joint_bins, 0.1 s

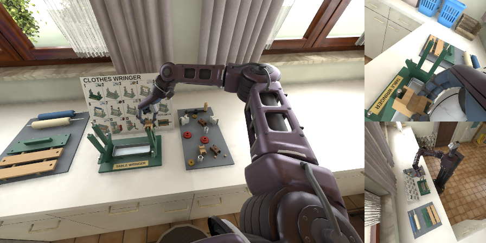R joints 99 45 -103 88 130 -57 -32, 501 -92 189, -25 12 -96, 39 92 2, 20, tips 14 25 104, 20 57 105, 6 57 104, -8 36 47, -18 35 43. Torso joints 775. Base. Head -28 46. Camera 122 -40 563, 61 -32 -72, -47 -88 0

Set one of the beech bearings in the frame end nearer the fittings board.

124 126 129 122 132 124 126 17 128 126 129 129 129 128 128 129 128 128 128 128 128 128 128 128 128 128 128 128 128
